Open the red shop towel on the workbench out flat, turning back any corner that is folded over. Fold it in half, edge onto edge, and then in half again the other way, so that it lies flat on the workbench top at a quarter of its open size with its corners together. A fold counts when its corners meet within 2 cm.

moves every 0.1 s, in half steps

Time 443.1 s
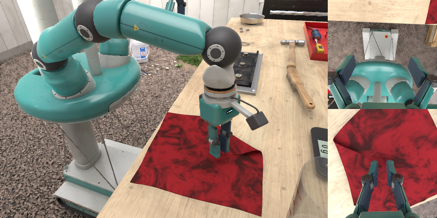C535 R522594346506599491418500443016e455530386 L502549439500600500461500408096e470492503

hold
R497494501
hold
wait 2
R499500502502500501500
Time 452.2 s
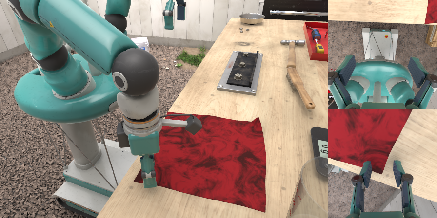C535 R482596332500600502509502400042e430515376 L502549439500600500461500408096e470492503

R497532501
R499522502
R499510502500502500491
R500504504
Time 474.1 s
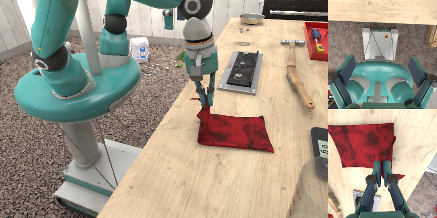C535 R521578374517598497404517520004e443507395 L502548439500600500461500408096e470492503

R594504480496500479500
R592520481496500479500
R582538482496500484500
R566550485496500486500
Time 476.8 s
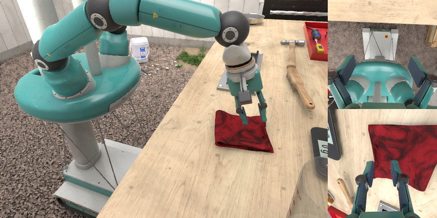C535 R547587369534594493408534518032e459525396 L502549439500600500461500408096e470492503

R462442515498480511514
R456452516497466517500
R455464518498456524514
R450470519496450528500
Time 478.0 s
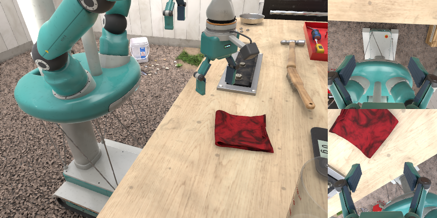C535 R524570377500600500412500452080e455516399 L502549439500600500461500408096e470492503

hold
hold
R500498500
hold
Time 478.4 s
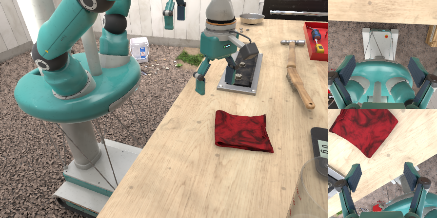C535 R524570377500600500412500452080e455516399 L502549439500600500461500408096e470492503

hold
hold
hold
hold
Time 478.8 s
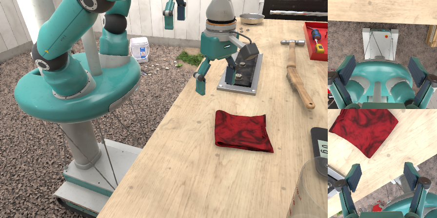C535 R524570377500600500412500452080e455516399 L502549439500600500461500408096e470492503

hold
hold
hold
hold
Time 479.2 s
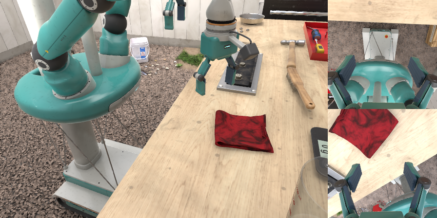C535 R524571377500600500412500452080e455516399 L502549439500600500461500408096e470492503

done
